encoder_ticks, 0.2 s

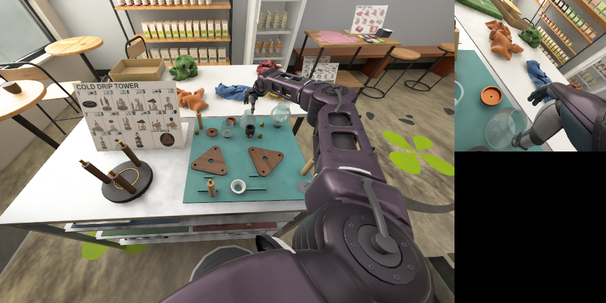R joints 88 54 -102 55 87 -42 15, 630 -426 951, 0 0 -100, 99 -17 0, 63, tips 13 1 104, 20 77 105, 5 77 105, -9 34 56, -18 33 50. Torso joints 683. Base. Head -28 52. Camera 118 -38 1398, 55 -29 -78, -46 -89 0
3048,2657,889,2670,3041,1567,2224,63,13,1,104,20,77,105,5,77,105,-9,34,56,-18,33,50,683,0,0,2048,1734,2635

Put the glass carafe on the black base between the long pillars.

3034,2655,891,2665,3040,1579,2223,62,13,2,104,20,77,105,5,77,105,-9,34,56,-18,33,49,683,0,0,2048,1735,2635
